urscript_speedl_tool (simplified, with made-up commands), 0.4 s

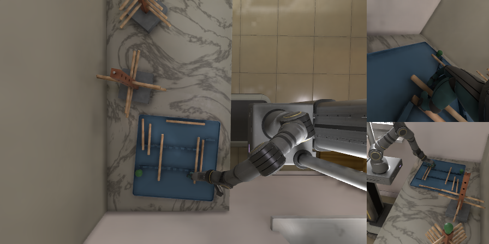R 86 1091 -309, -12 99 -11, -99 -11 8, 10, tips 15 24 91, 14 56 92, 5 37 62. Base. Camera 1106, 3 100 -3, 100 -3 0

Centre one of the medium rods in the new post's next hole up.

speedl(in_tool([0.000, 0.000, 0.000, 0.00, 0.00, 0.00]), a=5)
rq_move(244)
set_thumb([0.000, 0.010, 0.000])
set_index([0.001, -0.014, 0.000])
set_middle([0.000, 0.000, 0.000])
set_base([0.000, 0.000, 0.000])
